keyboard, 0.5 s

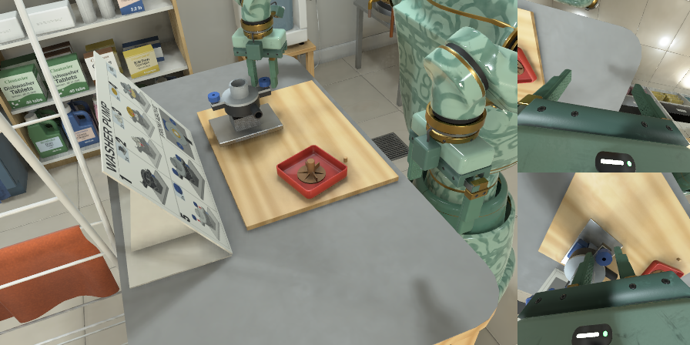R -48 536 934, 0 100 0, 95 0 -32, 38. L 208 489 473, 0 100 0, 31 0 -95, 110. Base. Camera 658, -8 66 75, 99 11 0

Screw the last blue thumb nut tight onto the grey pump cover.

R> r1 s1 q49
